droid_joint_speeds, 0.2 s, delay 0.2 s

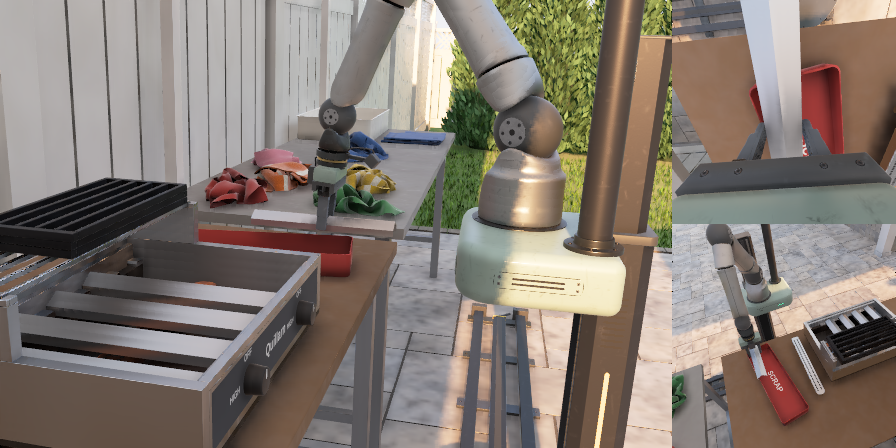R joints 31 30 11 128 -13 18 -9, 428 -143 67, 9 0 -100, 2 100 0, 50. Torso joints 574. Camera 111 1259 441, 20 -95 -26, -98 -21 3

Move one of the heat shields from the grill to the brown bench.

[0.44, 0.34, 0.05, -0.48, -0.04, 0.18, -0.42, 0.64, 0.000]
